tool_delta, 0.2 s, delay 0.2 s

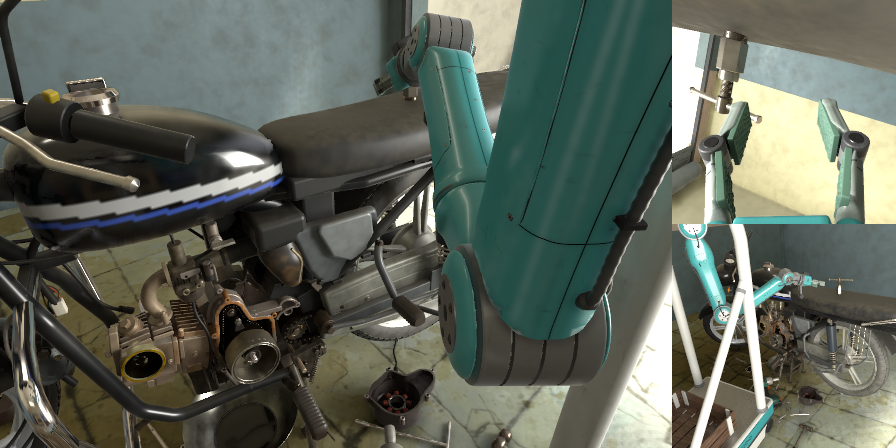R 106 150 822, -14 35 93, -92 30 -26, 56. Camera 1039, -3 49 87, 100 5 0

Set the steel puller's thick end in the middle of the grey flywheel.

R519440515511487537500
